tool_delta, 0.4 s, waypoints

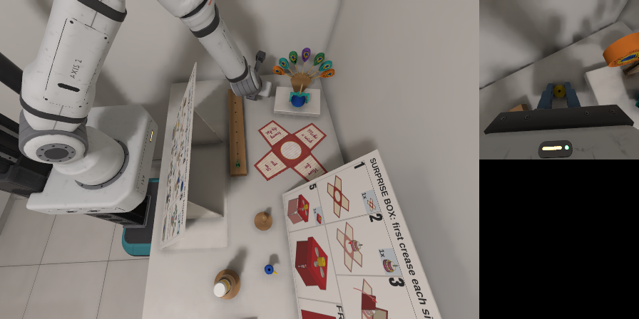R 33 619 593, 24 77 60, 93 0 -37, 23. Camera 636, -7 90 44, 100 7 0

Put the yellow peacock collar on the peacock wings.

R549604392482499521496
